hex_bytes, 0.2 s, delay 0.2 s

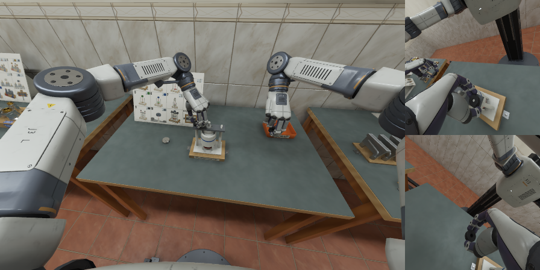R 271 349 382, 1 100 -1, -11 0 -99, 22, tips 15 27 124, 24 63 125, 7 64 125, -10 43 56, -22 42 51. L -27 365 442, -1 100 0, -69 0 72, 29, tips 15 -23 125, 24 -68 126, 7 -68 125, -10 -43 56, -22 -42 51. Base. Head 3 45. Camera 541, 0 70 71, 100 0 0

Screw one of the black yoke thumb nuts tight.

800800800800800800ED78008008008008008008008008008008008008008008008057F97FA8048082FAA5380080080080080080080080080080081E82280B811826800800800800800
